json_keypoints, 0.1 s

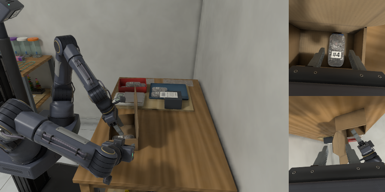R 582 -176 171, 2 87 -49, -100 3 2, 45. L 490 25 87, 40 13 -91, 31 -95 0, 62. Base. Camera 791 -772 741, -19 85 -48, 98 22 0
{"right": {"points": [579.5, -281.1, 229.4, 614.4, -177.5, 170.3, 549.8, -175.2, 171.4]}, "left": {"points": [441.6, 9.1, 195.6, 502.5, -14.0, 86.8, 476.8, 63.8, 86.8]}, "base": [0.0, 0.0, 0.000]}

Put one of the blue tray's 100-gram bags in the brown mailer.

{"right": {"points": [579.6, -281.0, 229.5, 614.5, -177.5, 170.3, 549.9, -175.2, 171.4]}, "left": {"points": [432.5, 30.6, 226.8, 493.3, 7.7, 117.8, 467.4, 85.6, 117.9]}}
